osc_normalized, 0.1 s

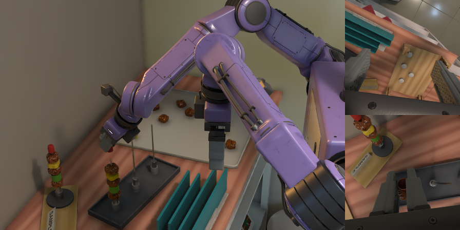R 633 -72 219, 48 -26 -84, -48 -88 0, 16. L 341 166 402, 0 0 -100, 0 100 0, 94. Base. Camera 313 1070 1089, 11 -82 -56, -99 -11 -3

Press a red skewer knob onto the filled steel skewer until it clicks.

[-0.001, 0.005, -0.001, 0.000, 0.000, 0.000, 0.99, 0.000, 0.000, 0.000, 0.000, 0.000, 0.000, -1.00, 0.000, 0.000, 0.000]
